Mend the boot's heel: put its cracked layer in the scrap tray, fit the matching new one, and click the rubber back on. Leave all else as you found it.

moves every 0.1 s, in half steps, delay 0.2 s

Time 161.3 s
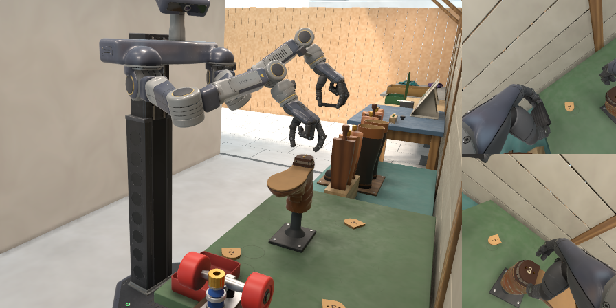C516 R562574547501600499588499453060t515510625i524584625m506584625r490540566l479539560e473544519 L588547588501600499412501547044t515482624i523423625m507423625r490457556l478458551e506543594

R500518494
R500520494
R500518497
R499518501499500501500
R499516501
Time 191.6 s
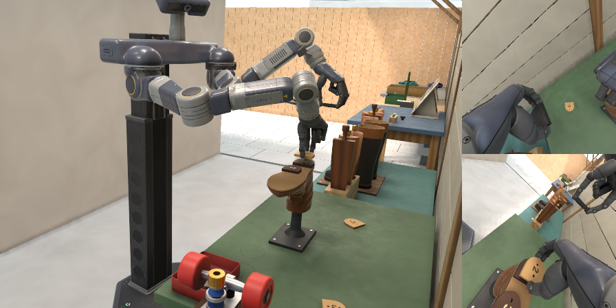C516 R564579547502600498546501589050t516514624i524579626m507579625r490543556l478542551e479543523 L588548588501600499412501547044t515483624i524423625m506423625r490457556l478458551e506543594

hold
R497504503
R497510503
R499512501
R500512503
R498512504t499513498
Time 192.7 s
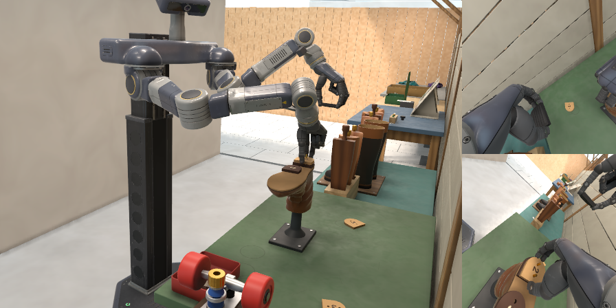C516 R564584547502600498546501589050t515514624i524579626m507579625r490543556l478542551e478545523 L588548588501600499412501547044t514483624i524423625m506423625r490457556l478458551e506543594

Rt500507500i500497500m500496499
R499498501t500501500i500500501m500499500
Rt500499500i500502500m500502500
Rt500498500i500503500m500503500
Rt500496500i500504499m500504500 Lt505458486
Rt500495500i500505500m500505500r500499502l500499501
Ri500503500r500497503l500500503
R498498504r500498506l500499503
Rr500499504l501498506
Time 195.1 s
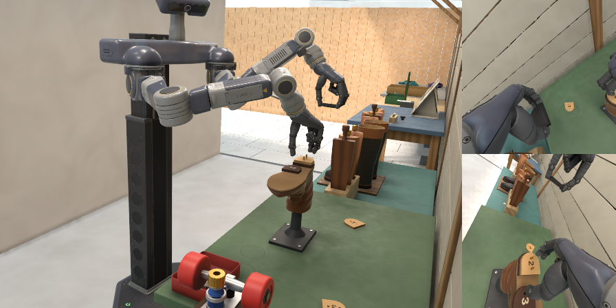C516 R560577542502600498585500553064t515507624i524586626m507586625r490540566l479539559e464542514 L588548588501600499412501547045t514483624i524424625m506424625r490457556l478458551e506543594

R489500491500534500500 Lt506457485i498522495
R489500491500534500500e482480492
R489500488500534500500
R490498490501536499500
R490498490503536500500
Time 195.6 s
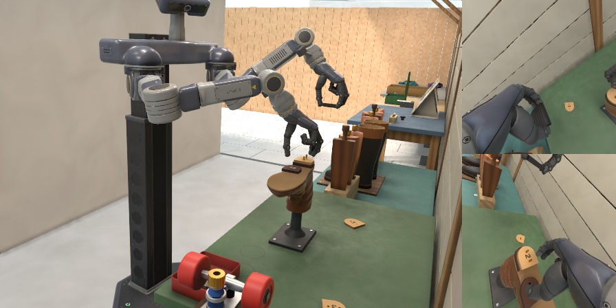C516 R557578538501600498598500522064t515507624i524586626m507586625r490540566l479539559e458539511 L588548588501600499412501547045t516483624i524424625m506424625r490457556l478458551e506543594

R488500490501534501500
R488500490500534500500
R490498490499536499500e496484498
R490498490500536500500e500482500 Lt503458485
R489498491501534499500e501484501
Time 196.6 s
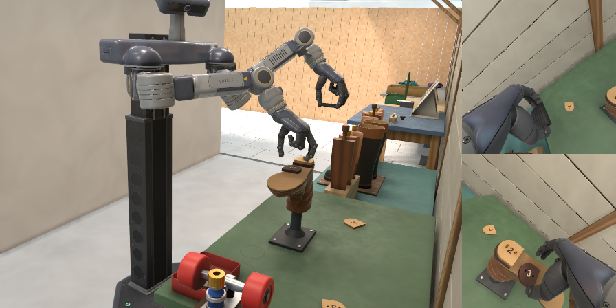C516 R552578531501600499591498459064t515507624i524586626m507586625r490540566l479539559e455532510 L588547588501600499412501547045t516483624i523424625m506424625r490457556l478458551e506543594

hold
R500498503500502500500
hold
hold
hold
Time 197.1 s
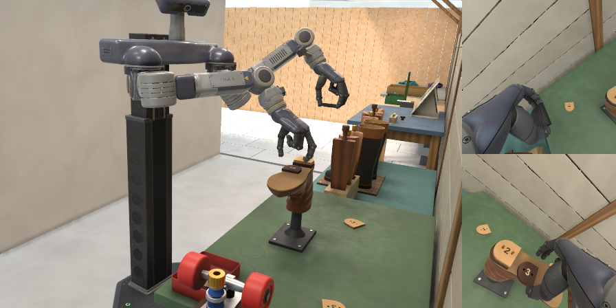C516 R552578531501600499588499453064t515507624i524586626m507586625r490540566l479539559e456531511 L588548588501600499412501547045t516483624i523424625m506424625r490457556l478458551e506543594

R496510501500498500500
R494522500499498499500
R494524500
R494522500
R497520500
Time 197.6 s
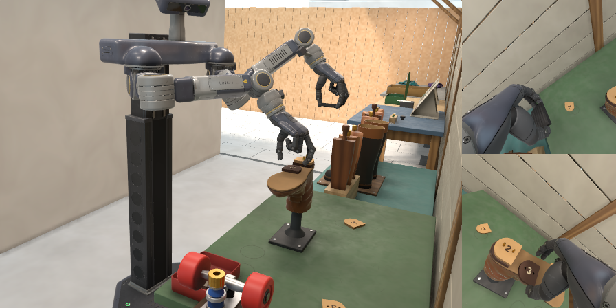C516 R551581530502600499588498453064t515507624i524586626m507586625r490540566l479539559e455533510 L588548588501600499412501547045t516483624i523424625m506424625r490457556l478458551e506543594

R500518503e499508499
R498516504e500502500
R498514504
Lt502458485
hold
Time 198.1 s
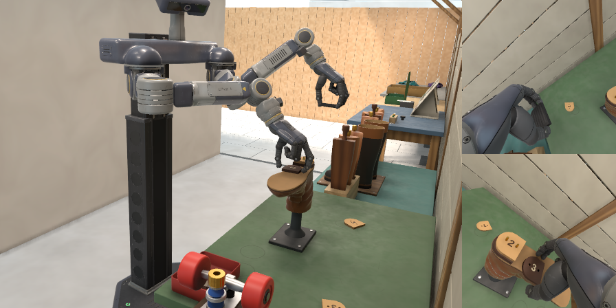C516 R551586530502600499588498453064t515507624i524586626m507586625r490540566l479539559e454535510 L588548588501600499412501547045t516483624i523424625m506424625r490457556l478458551e506543594

hold
Rt500504500i500497499m500496500
Rt500505500i500496500m500495500
Rt500505500i500495500
Rt499505500i500495500m500495500
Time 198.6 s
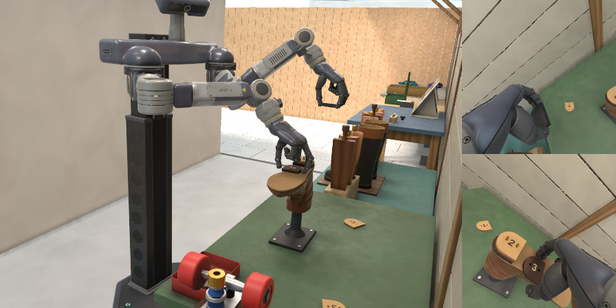C516 R551587530502600498588497453062t515508624i524585626m507585625r490540566l479539559e454536510 L588548588501600499412501547044t513483624i523424625m506423625r490457556l478458551e506543594

R497502503t499504500i500495500m500495500
Rt500504500i500495500m500495500 Lt506458485
Rt500504500i500495500m500495500
Rt500504500i500495500m500495500
Rt500499500i500498500m499500500
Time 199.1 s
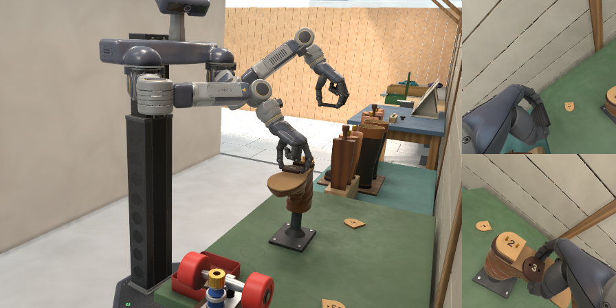C516 R551587530502600498588497453050t515515624i524580626m507580625r490540566l479539559e454536510 L588548588501600499412501547044t513483624i523424625m506423625r490457556l478458551e506543594

Rt500505499i499498499m499497499r500500499
R497502503501500501500t501511498i499495499m499495499r500500497l500500498
Rt501515498i499492499m500493499l501500497
R497500503t501513498r500500497
R497496503t501513498i499491499m500492498r500500497l501501498
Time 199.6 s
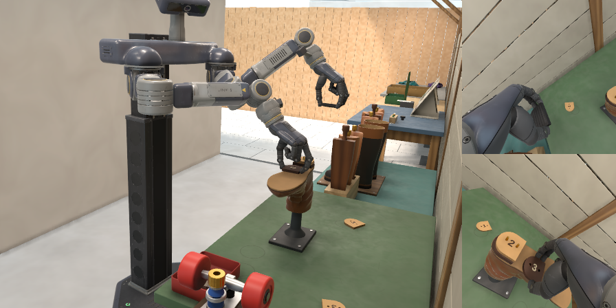C516 R551587530502600499588497453047t515517624i524579625m506579625r490540564l479539558e454536510 L588548588501600499412501547044t515483624i523424625m506424625r490457556l478458551e506543594

R497488503r500500497l500500498
R500480503r500500497l500500498
R503474506
R514464515t500514498i500492499m500493499r500501497l500501498
R525454523
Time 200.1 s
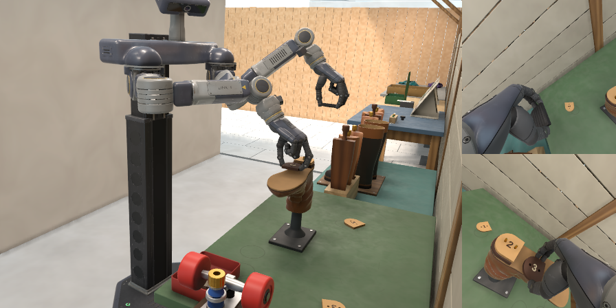C516 R551584530502600499588498453046t515517624i523578625m506578625r490540560l479540554e454535510 L588548588501600499412501547044t515483624i523424625m506424625r490457556l478458551e506543594

R526454528
R523460525r499501498l500501498e533474515
R515472516499500499500
R507484510
R501492504r500502499
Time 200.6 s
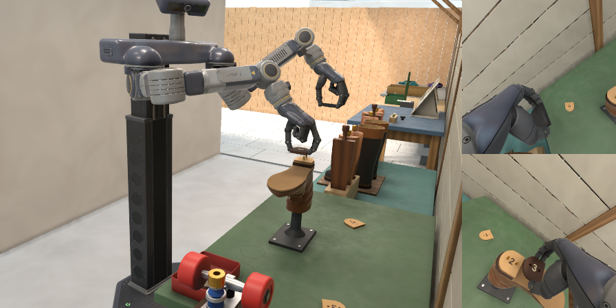C516 R557573536502600499588498453046t514517624i524578625m506578625r490541557l478541552e461529513 L588547588501600499412501547044t515483624i523424625m506424625r490457556l478458551e506543594

R500494503
R500496503
hold
hold
hold
hold
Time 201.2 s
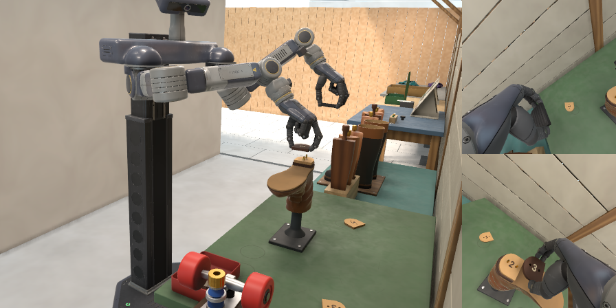C516 R558571536502600499588497453046t514517624i524578625m506578625r490543556l478542551e462528514 L588548588501600499412501547044t515483624i523424625m506424625r490457556l478458551e506543594

R503502509
R507508516
R511514523
R515516530499502501500
R514516533
R512514527
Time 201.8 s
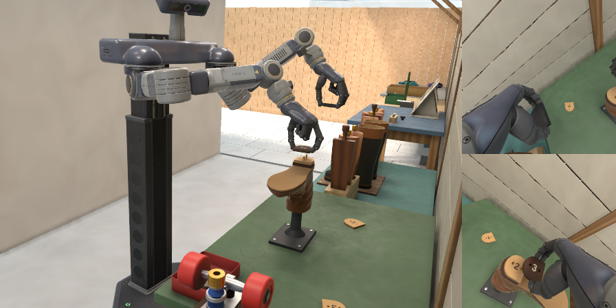C516 R560574540502600499588497453046t514517624i524578625m506578625r490543556l478542551e465529515 L588548588501600499412501547044t515483624i523424625m506424625r490457556l478458551e506543594

R506510519
R502504511
R501502507
hold
hold
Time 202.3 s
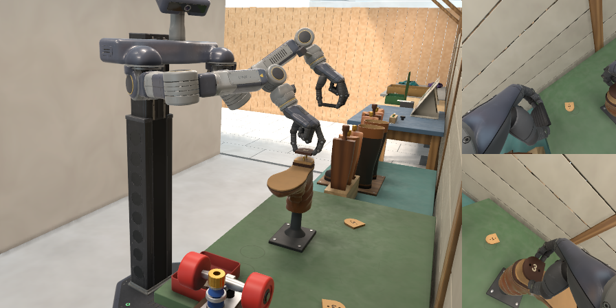C516 R562577545502600498588498453046t514517624i524578625m506578625r490543556l478542551e470530517 L588548588501600499412501547044t515483624i523424625m506424625r490457556l478458551e506543594

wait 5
R498500504
R498500504501502499500e501494501
R498502504e501494501
R497502503e499506499
R497504503e499506499
R499506501
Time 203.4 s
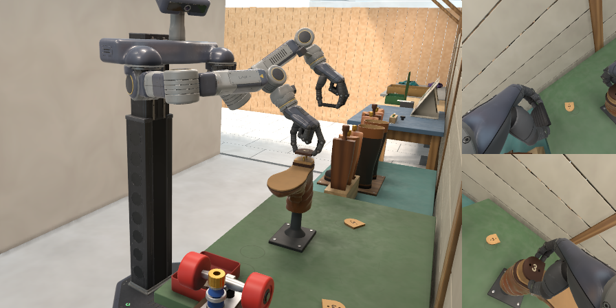C516 R562577545502600499588498452046t514517624i524578625m506578625r490543556l478542551e470530518 L588548588501600499412501547044t515483624i523424625m506424625r490457556l478458551e506543594

R500506503
R500506503t502514498
R499504501
R499502501
hold
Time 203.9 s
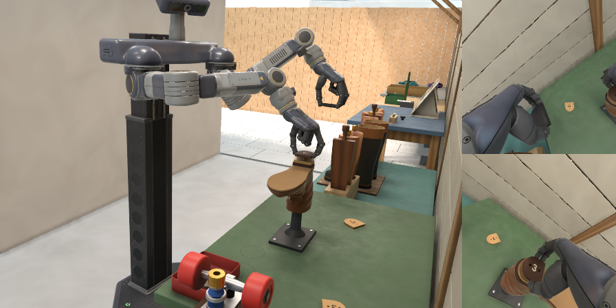C516 R562579545502600499588497452046t515517624i524578625m506578625r490543556l478542551e470531517 L588548588501600499412501547044t515483624i523424625m506424625r490457556l478458551e506543594

hold
hold
R497502503
R499508501
R499510501
R500508503
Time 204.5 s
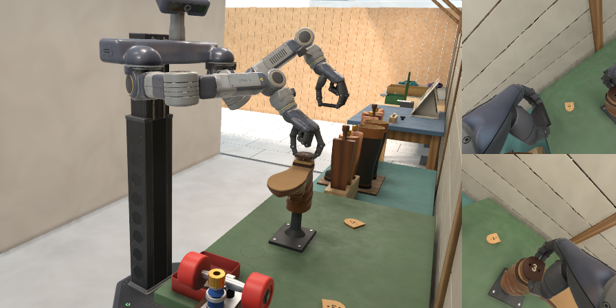C516 R562580545502600499588497452046t515517624i524578625m506578625r490543556l478542551e470531517 L588548588501600499412501547044t515483624i523424625m506424625r490457556l478458551e506543594

R498504504
hold
hold
Rt500511498i499494499m500495499
Rt500504500i500498500m500498500
R499498501t500499500i500501500m500501500
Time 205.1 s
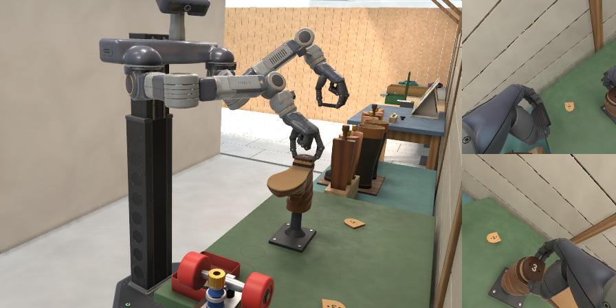C516 R562582545502600499588497452046t515517624i524578625m506578625r490543556l478542551e470532517 L588548588501600499412501547044t515483624i523424625m506424625r490457556l478458551e506543594

Rt500498500i500502500m500502500
Rt501497500i500503500m500503500
Rt500496500i500504500m500504500
Rt500495500i500503500m500503500r500498504l500500503
Rt500497500l500499503 Lt506458485
Rr500498507l501498506
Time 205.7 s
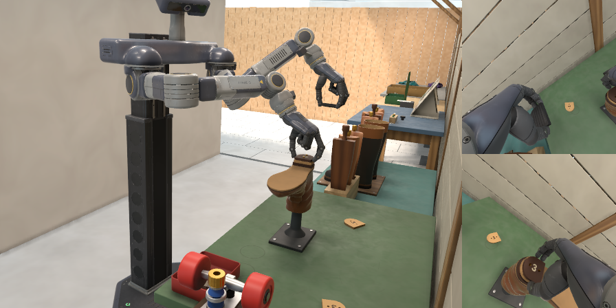C516 R562582545502600499588497452054t515513624i524582625m506582625r490543556l478542551e470532517 L588548588501600499412501547044t515483624i523424625m506424625r490457556l478458551e506543594

Rr500500504l500499503
R498494504r500500504l500500503
R498484504l500500502
R499472501r500500502
R497462500r500500502
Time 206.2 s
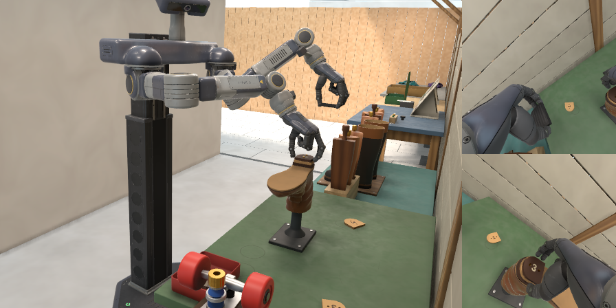C516 R562582545502600499588497452058t515510624i524583625m506583625r490541563l478540557e470532517 L588548588501600499412501547045t517483624i523424625m506424625r490457556l478458551e506543594

R494458500l501500501 L499500501
R479466492r500499501e482480492 L493504493501502499500t503458485
R462476480l500499501 L486510483
R440492465 L474520464503500497500
R421504456e419506466 L464530446506500495500
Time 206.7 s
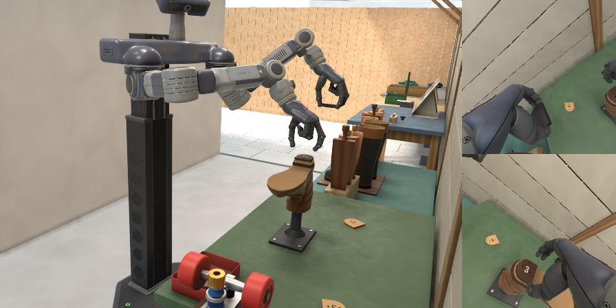C516 R560573544502600499588497452058t515510624i524583625m506584625r490541566l479540559e468528517 L588548587501600500412501547045t517483624i523424625m506424625r490457556l478458551e505543594

R411510452e408508469 L456534435509500495500
R411512452e402512474 L453536429507500496500
R411514452l501500500e402516482 L453538426506502495500
R414512452500500503500e400516490 L453538426507502493500t502458485
R414512452e400516498 L453534426507500493500
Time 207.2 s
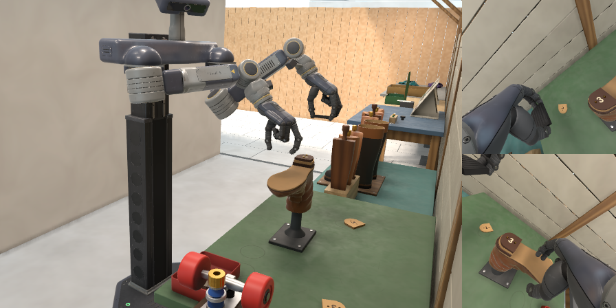C516 R540574532503600499588497452058t515510624i524583625m506584625r490540566l478539560e445529508 L578556572505600505412502548045t516483624i523424625m506424625r490457556l478458551e494552594

R414512452e395522505 L453532426506500495500
R414510452e399518515 L456534432506500495500
R417510452e403516522 L461534441504502496500
R428508458 L472536458504502496500
R442506467501500501500 L482536475503500497500
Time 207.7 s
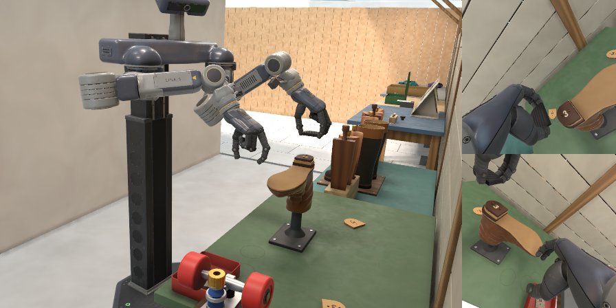C516 R518577519502600499588498452058t515510624i524583625m506584625r490540566l479539560e416534508 L567565553510599512413503548044t515483624i523424625m506424625r490457556l478458551e486559596

R461506479 L490534490501500499500
R478504488 L499526499
R490502495 L501518501
L500512503
L498506504
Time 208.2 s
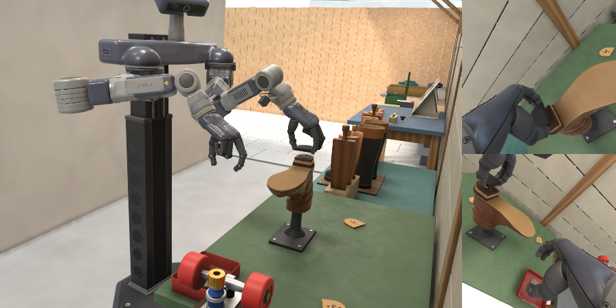C516 R502580508501600499588499452058t515510624i524583625m506584625r490540566l479539560e400538514 L561576543513598515413504549044t515483624i523424625m506424625r490457556l478458551e484563598

L498502504500500500500
hold
L500500503
hold
hold
hold
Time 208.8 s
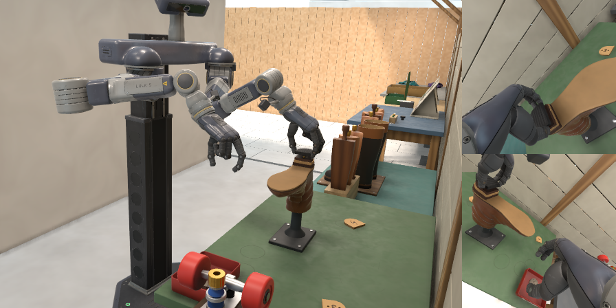C516 R501580508501600499588499452058t515510624i524583625m506584625r490540566l479539560e400538514 L561578543513598516413504549044t515483624i523424625m506424625r490457556l478458551e484565598

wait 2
L500500503503498500500
hold
L501500501501498501500
L500504503
L500506503
